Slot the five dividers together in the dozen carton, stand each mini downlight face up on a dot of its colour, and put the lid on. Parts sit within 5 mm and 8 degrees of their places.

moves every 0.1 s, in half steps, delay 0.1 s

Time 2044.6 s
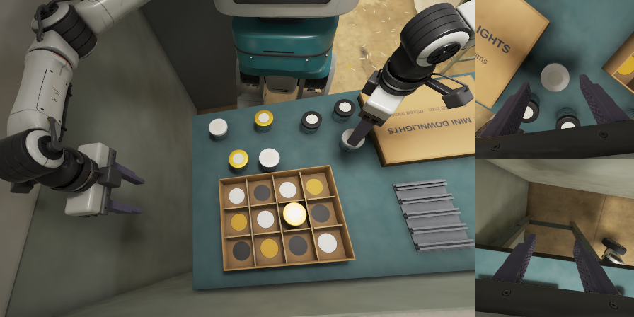C566 R416625279500600500491500600063e398566352 L556634319501600500436500423080e629548331

L494540506
L498520500
hold
hold
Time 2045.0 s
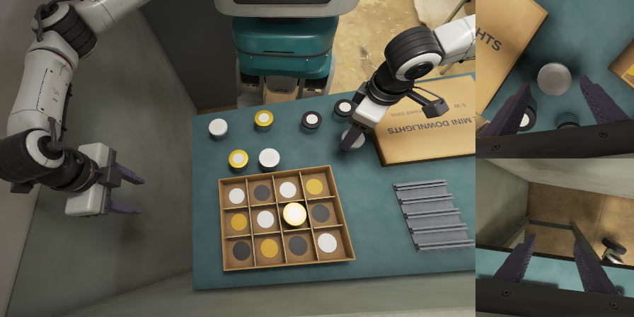C566 R416625279500600500491500600063e398566351 L555641320500600500436500423080e626551327

hold
hold
L504484496
L510466492
L518448486
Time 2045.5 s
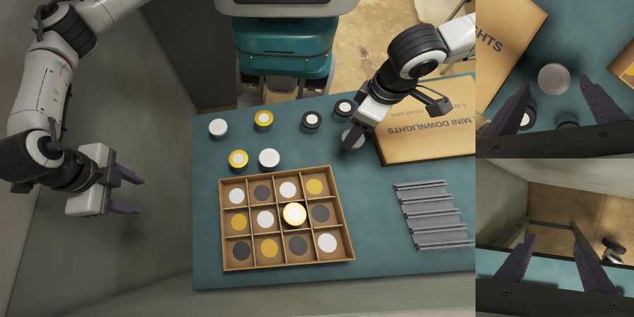C566 R416625279500600500491500600063e398566352 L556638319500600500436500423080e627551328

L524430482e521484534
L530414475e523482538
L532406473e521486536
L530412475e514488528
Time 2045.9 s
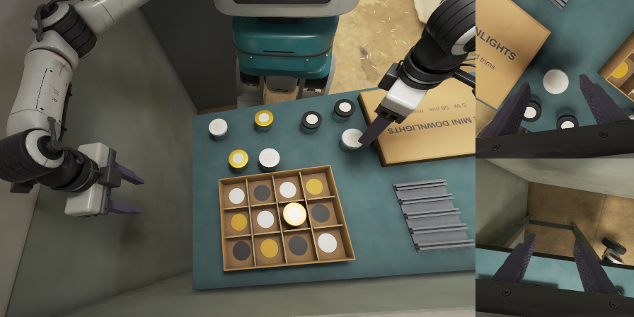C566 R416625279500600500491500600063e398566352 L561622315500600500436499423080e632548335

L526424480
L518444486502500498500
L512464490
L506484494
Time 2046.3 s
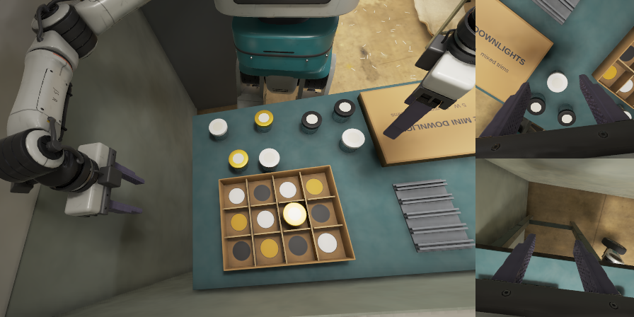C566 R416625279500600500491500600063e398566352 L566607311500600500436500423080e635546340

L502496498
hold
hold
L494516504
L486534510
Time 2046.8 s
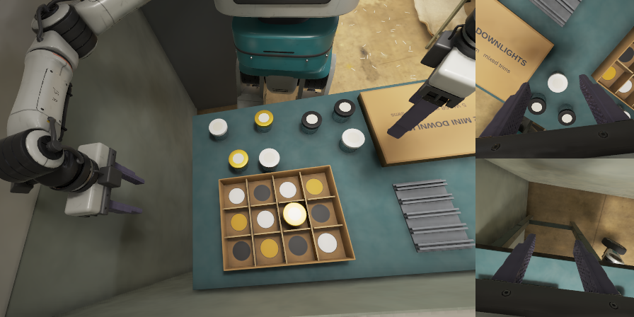C566 R416625279500600500491500600063e398566352 L566606310500600500436500423080e635546340

L478554518
L470570525
L466584529e484502474
L467590531e475502466
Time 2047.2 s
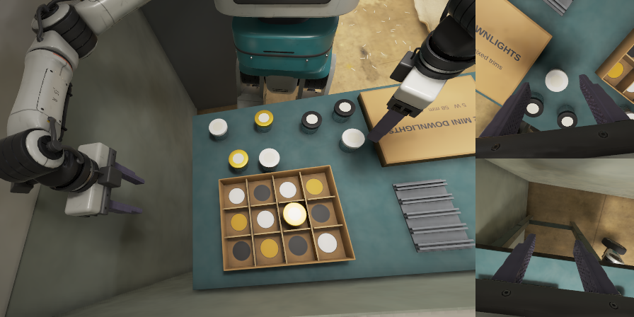C566 R416625279500600500491500600063e398566351 L561619315501600500436501423080e633547337

L470586525e477508464
L478574518
L488556510
L494538504
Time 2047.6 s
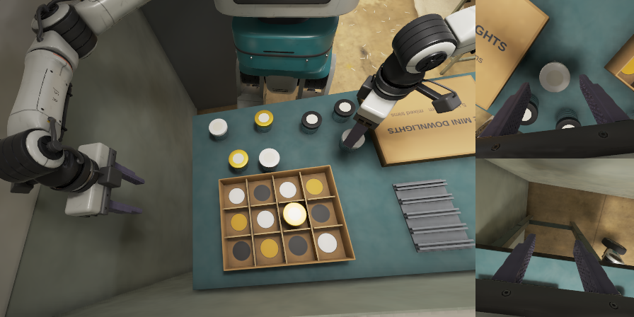C566 R416625279500600500491500600063e398566351 L555637320501600501436501423080e627548329

L498520502
hold
L500500500
hold
L502498498
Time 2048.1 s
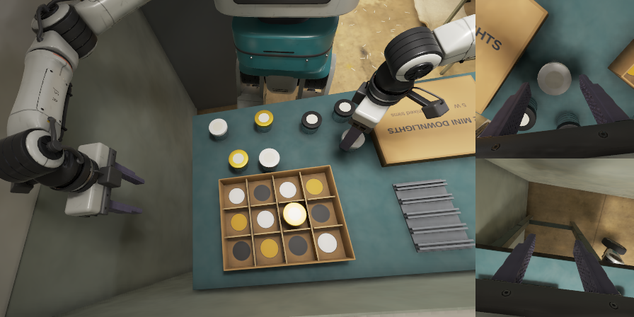C566 R416625279500600500491500600063e398566351 L555641320500600500436501423080e626550327

L506484496
L510468492
L516448486
L524430480
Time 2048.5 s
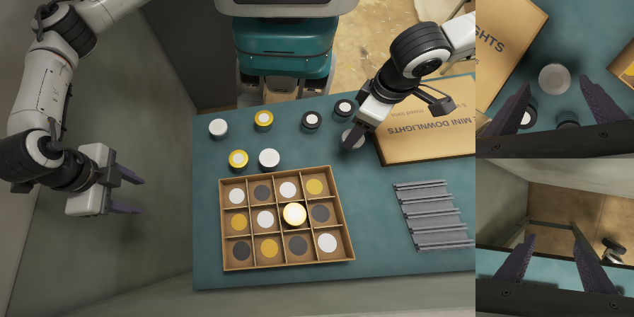C566 R416625279500600500491500600063e398566351 L556637319500600500436500423080e628550329

L530414475e527484540
L532406473500500500500e523484538
L528412476e514486528
L526424480
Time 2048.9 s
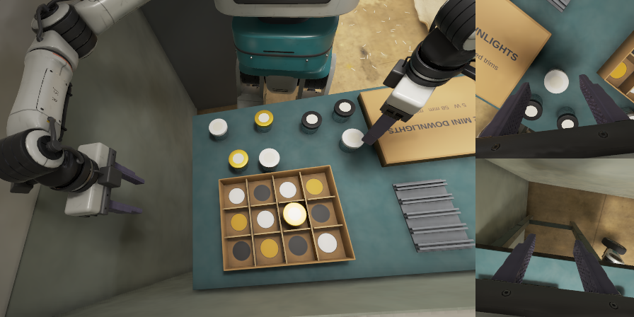C566 R416625279500600500491500600063e398566352 L562619314499600500436500423080e634547337

L520444484
L512464490
L506482494
hold
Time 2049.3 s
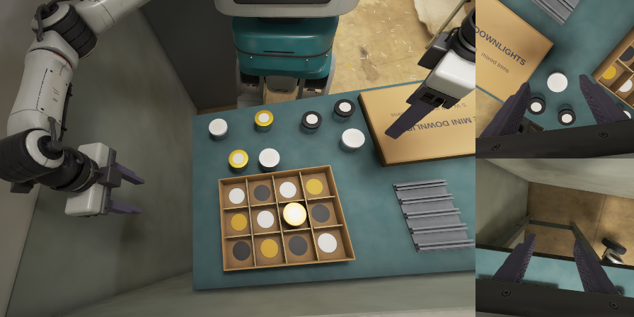C566 R416625279500600500491500600063e398566352 L566606311499600500436500423080e635546340

hold
hold
hold
L492516506
L486534512
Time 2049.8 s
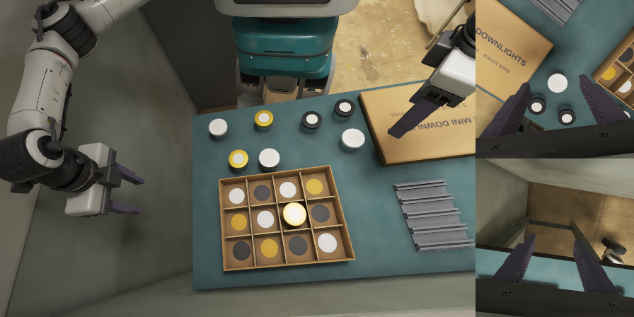C566 R416625279500600500491500600063e398566352 L566606310500600500436500423080e635546340

L478554518
L470570525
L466584527e482502472
L464592529e473502464
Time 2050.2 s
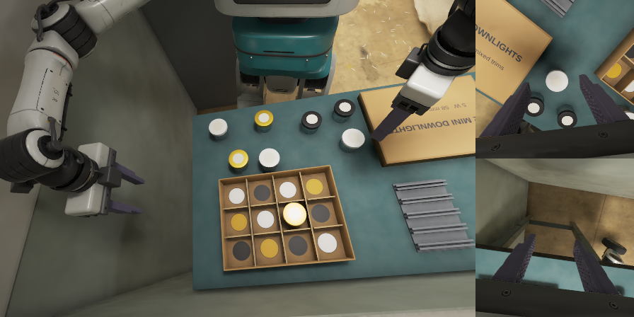C566 R416625279500600500491500600063e398566352 L562617314500600500436500423080e633547337

L470586525e475506464
L478574518e479514468
L488556510
L494538504
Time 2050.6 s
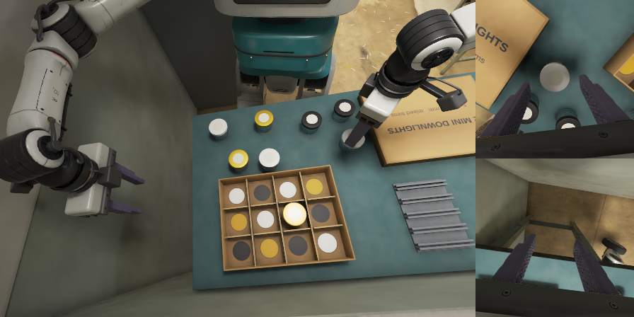C566 R416625279500600500491500600063e398566351 L555635319500600500436501423080e627548329

L498518500e498516494
L500506500
hold
hold
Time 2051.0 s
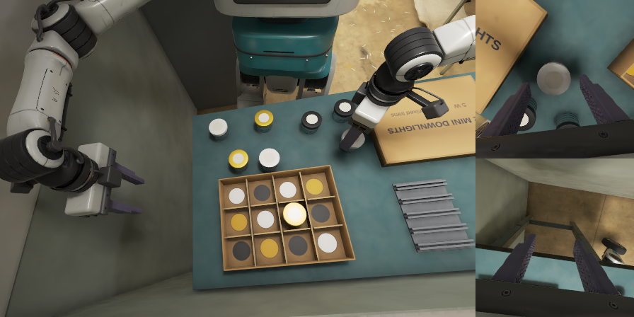C566 R416625279500600500491500600063e398566351 L555641320500600500436500423080e626551327

L504484496
L510466492
L518446486
L524430480
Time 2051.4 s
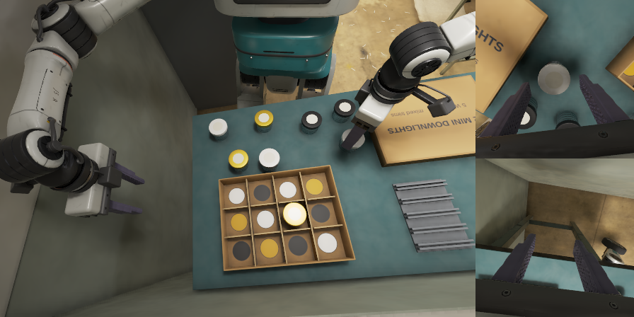C566 R416625279500600500491500600063e398566351 L556637319500600500436500423080e628551329

L530414475
L532406473
L530412475e514484528
L526426480e508482520
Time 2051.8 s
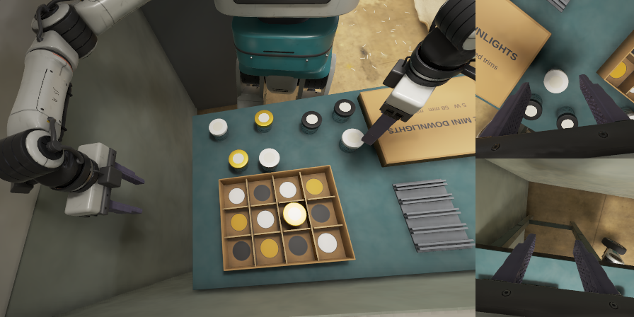C566 R416625279500600500491500600063e398566352 L562619314499600500436500423080e634549337

L520444484
L512464490
L506482494
hold
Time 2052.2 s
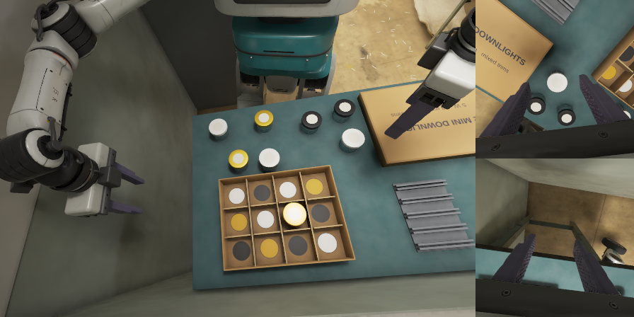C566 R416625279500600500491500600063e398566352 L566606311499600500436500423080e635546340

hold
hold
L494516506
L486534512
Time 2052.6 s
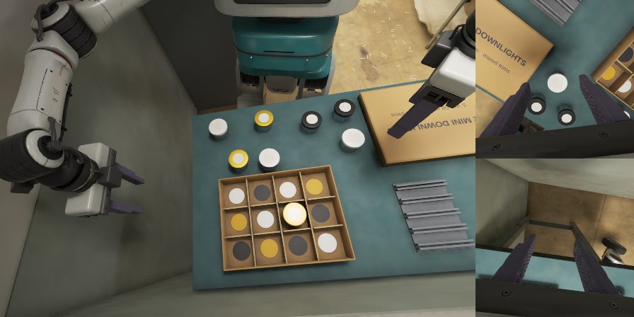C566 R416625279500600500491500600063e398566352 L566606310500600500436500423080e635546340

L476554518
L470570525
L466584529e486506474
L466592529e475504466
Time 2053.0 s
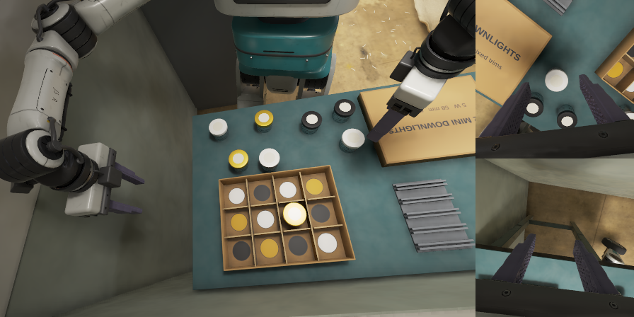C566 R416625279500600500491500600063e398566352 L561619315500600500436501423080e633548337

L470586525
L478574518
L488556510
L494538504
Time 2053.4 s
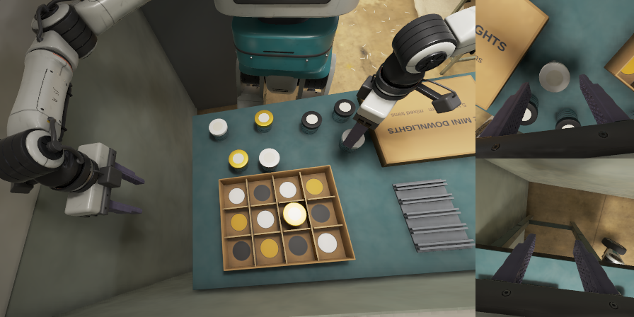C566 R416625279500600500491500600063e398566351 L555637320500600500436501423080e627550329

L498520502
L500506500498500500500
hold
hold
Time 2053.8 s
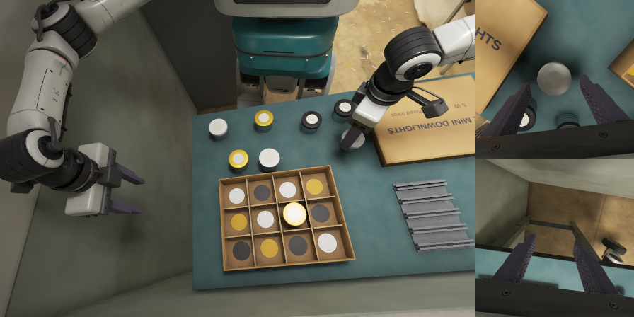C566 R416625279500600500491500600063e398566351 L555641320500600500436500423080e626552327

L506484496
L512466490
L518446484
L524430482e525484536
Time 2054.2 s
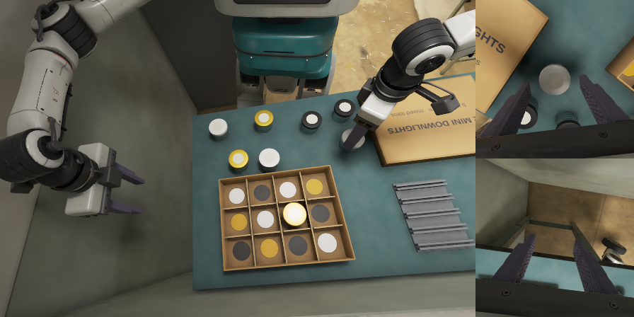C566 R416625279500600500491500600063e398566351 L556636319500600500436500423080e628551329

L528414478e525484538
L532406473e523486536
L530412475e516488528
L526424480e508488518
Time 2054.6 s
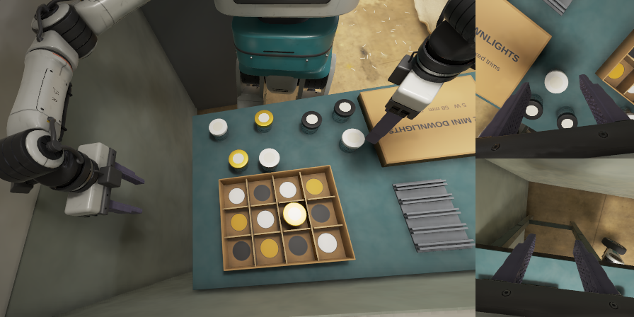C566 R416625279500600500491500600063e398566352 L563617313500600499436499423080e634548337

L518446484e502490508
L512464490e500492504
L506482494
hold
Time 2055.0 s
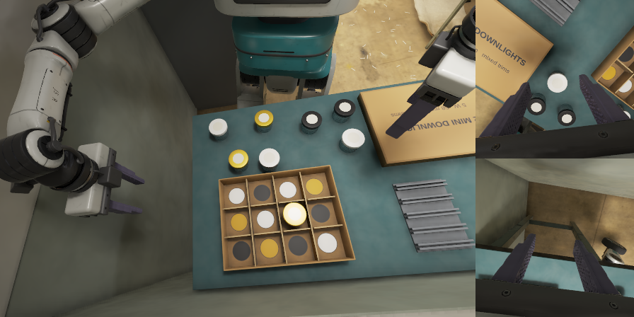C566 R416625279500600500491500600063e398566352 L566606310500600500436500423080e635546340

hold
hold
L494516506
L486534512
L478554518
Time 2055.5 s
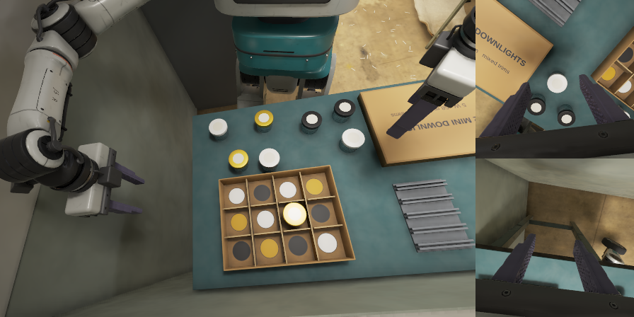C566 R416625279500600500491500600063e398566352 L566607311500600500436500423080e635546340

L470570525
L466584529e482504472
L464590529e475506464
L470586525e475510464
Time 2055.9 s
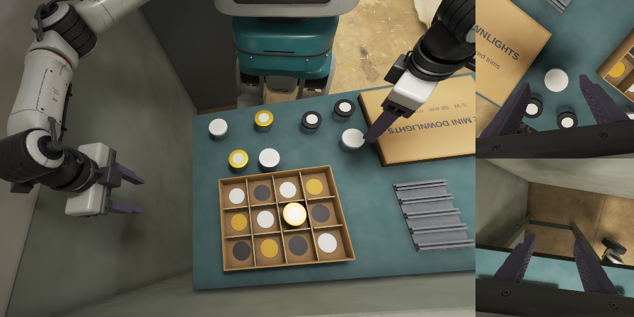C566 R416625279500600500491500600063e398566352 L560622316501600500436500423080e632547335

L480574518e479514470
L488556510e486514478
L494538504
L498520500
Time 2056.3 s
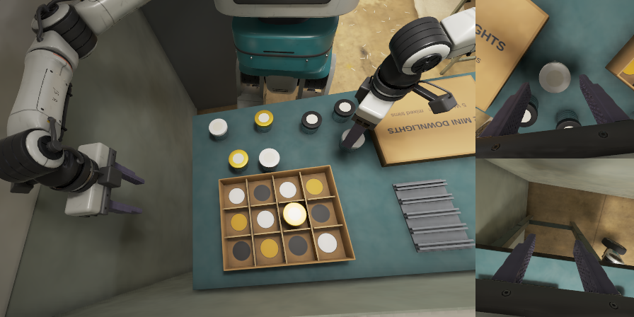C566 R416625279500600500491500600063e398566352 L555638320501600500436500423080e626550328

L500506500
hold
hold
hold
hold
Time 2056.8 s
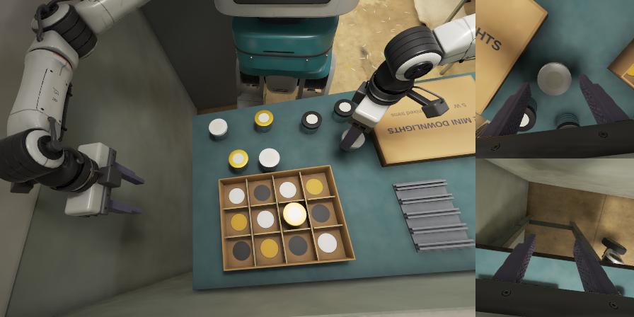C566 R416625279500600500491500600063e398566352 L555641320500600500436500423080e626551327

L504484496
L510468492
L518448486
L524430480
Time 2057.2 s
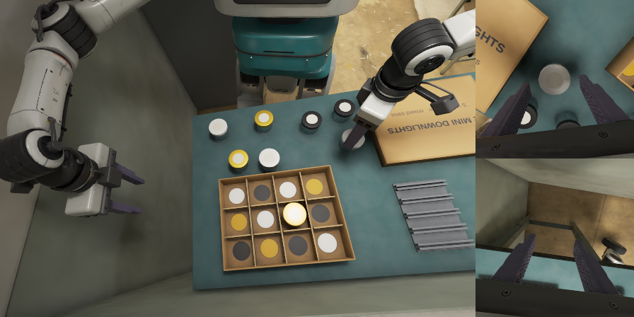C566 R416625279500600500491500600063e398566351 L556636319500600500436500423080e628550329

L530414475
L532406473e525484538
L530412475e517482530
L526424480
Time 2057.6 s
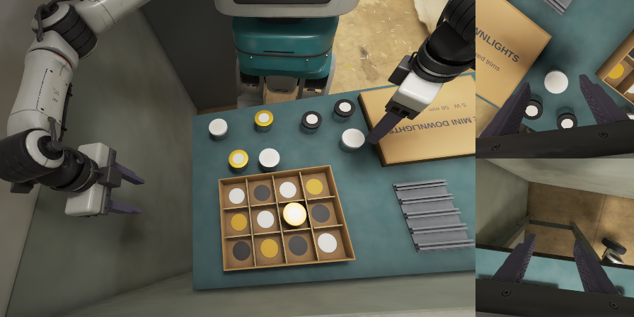C566 R416625279500600500491500600063e398566352 L563617313499600499436499423080e634548337

L518446486
L512464490
L506482494
hold
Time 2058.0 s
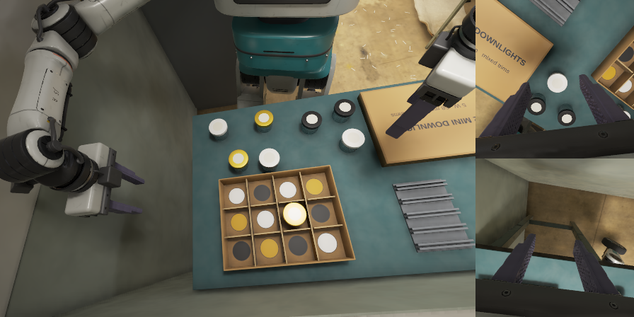C566 R416625279500600500491500600063e398566352 L566606310500600500436500423080e635546340

hold
hold
L494516506
L486534512
L478554518
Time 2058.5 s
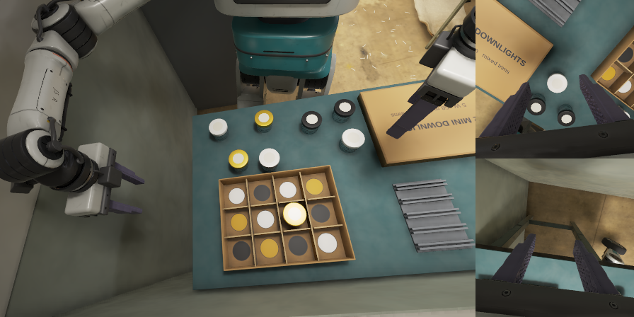C566 R416625279500600500491500600063e398566352 L566607311500600500436500423080e635546340

L470570525
L466584529e482502472
L466592529e477504466
L470586525e475510464
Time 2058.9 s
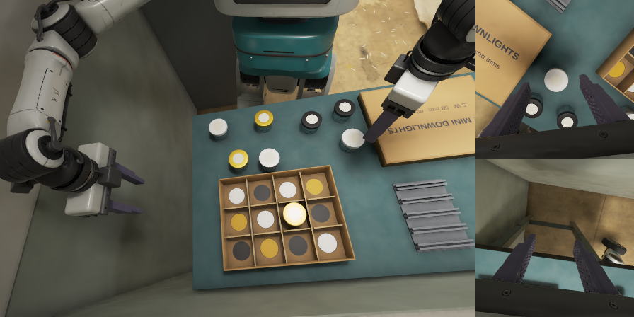C566 R416625279500600500491500600063e398566352 L560622316501600500436500423080e632547335

L478574518e479514468
L488556510500500502500e486514478
L494538506
L498520502
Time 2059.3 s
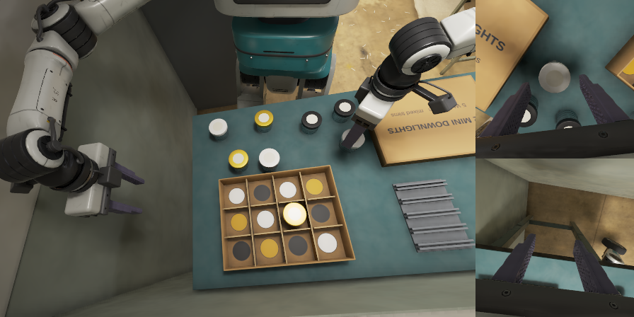C566 R416625279500600500491500600063e398566351 L555638320500600500436500423080e626550328

hold
hold
hold
hold
L506484496
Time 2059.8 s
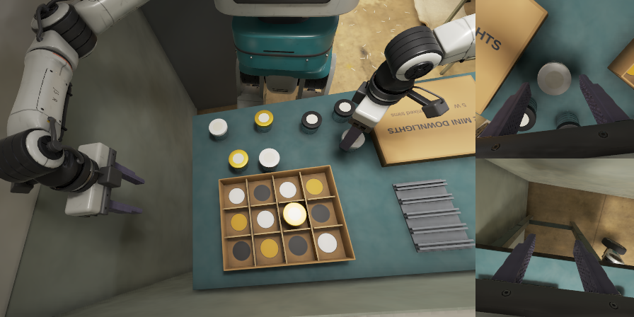C566 R416625279500600500491500600063e398566352 L555641320500600500436500423080e626551327

L512466490
L518448486
L522430482
L528414476
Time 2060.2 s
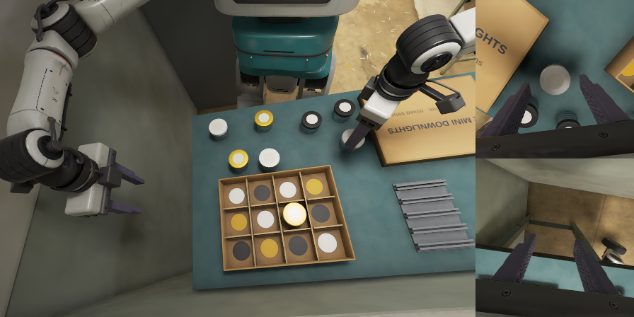C566 R416625279500600500491500600063e398566352 L557634318500600500436500423080e629550331

L532406473
L530412475e512484528
L526424480e506482520
L520444484
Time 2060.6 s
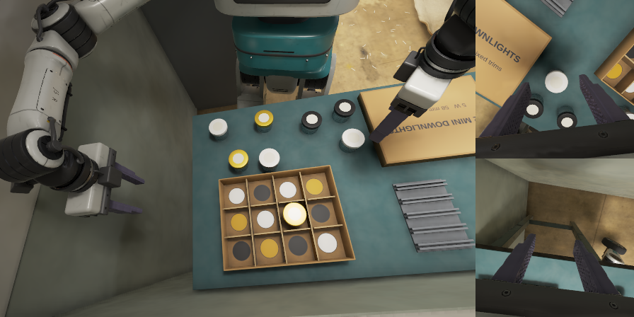C566 R416625279500600500491500600063e398566352 L563615313499600500436499423080e634548339

L512464490
L506484494
hold
L500500500
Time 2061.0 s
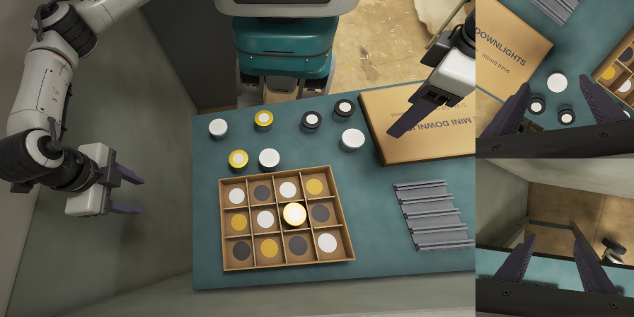C566 R416625279500600500491500600063e398566352 L566606310500600500436500423080e635546341

hold
L498502502
L494514504
L488532510
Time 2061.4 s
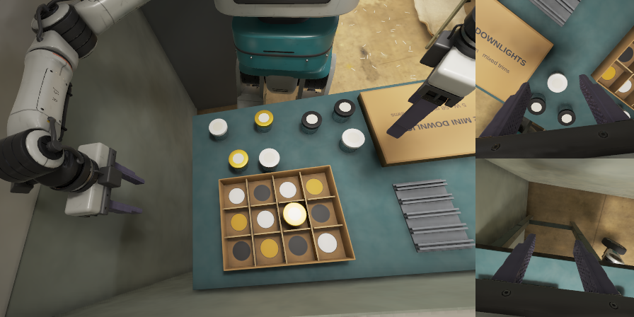C566 R416625279500600500491500600063e398566352 L566606311500600500436500423080e635546340

L478554518
L470570525
L466584529e477504470
L464592529e473502464
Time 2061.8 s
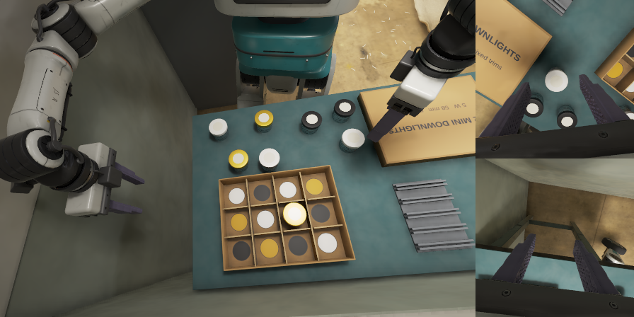C566 R416625279500600500491500600063e398566352 L561619315500600500436500423080e633547337

L470586525e473508464
L480574518
L488556510
L494538506
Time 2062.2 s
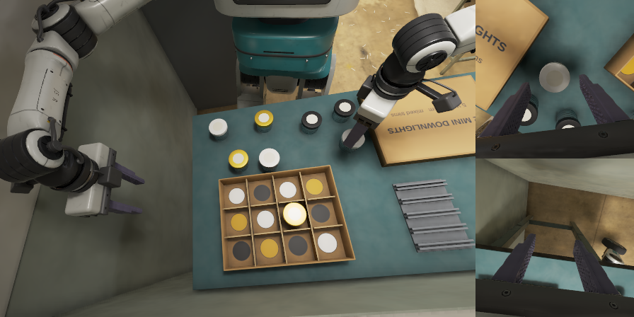C566 R416625279500600500491500600063e398566351 L555637320501600500436500423080e627549329

L498520502
hold
hold
hold
L506484496
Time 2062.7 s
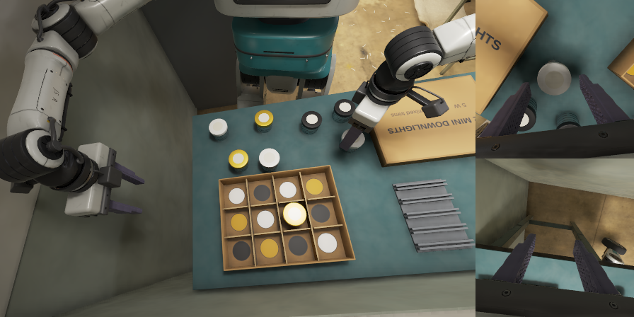C566 R416625279500600500491500600063e398566351 L555641320500600500436500423080e626551327

L512466490
L516446484
L522430480
L530414475e525480540
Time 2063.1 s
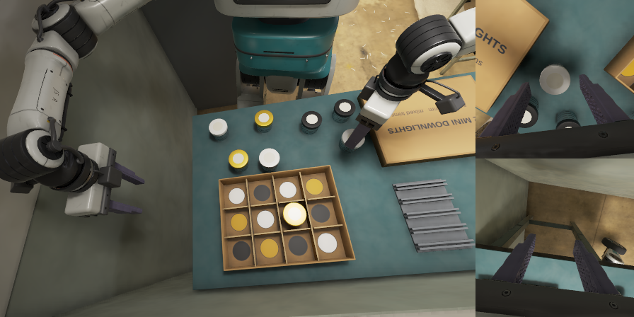C566 R416625279500600500491500600063e398566351 L557634318500600500436500423080e629550331

L532406473e521482536
L530412477e512488526
L526426480
L520446484
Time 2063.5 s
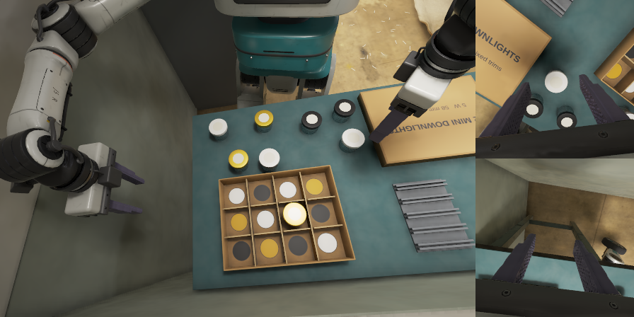C566 R416625279500600500491500600063e398566352 L563615313499600500436499423080e634547339

L512464490
L506482496
hold
hold
